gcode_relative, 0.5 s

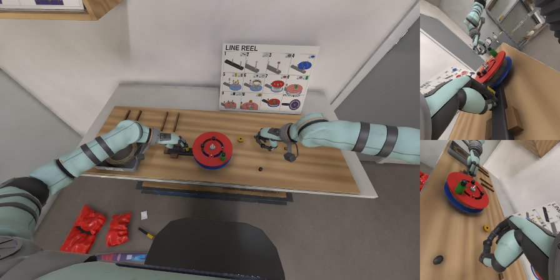R 450 -161 93, 1 0 -100, 67 74 1, 3, tips 15 26 90, 15 48 92, 5 37 57. L 443 159 39, 8 -29 -95, -25 92 -30, 0, tips 12 -43 102, 18 -46 105, 4 -40 103. Base. Camera 123 5 588, 56 6 -82, 8 -100 -1

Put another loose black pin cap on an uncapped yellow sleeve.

T1 G91 G1 X-2.5 Y92.8 Z27.9 A0.0 B0.2 C0.4 S0.0
T1 M100 (middle) 0.1 0.1 -2.7
T2 G91 G1 X0.3 Y0.3 Z-0.2 A0.0 B0.0 C0.0 S0.1
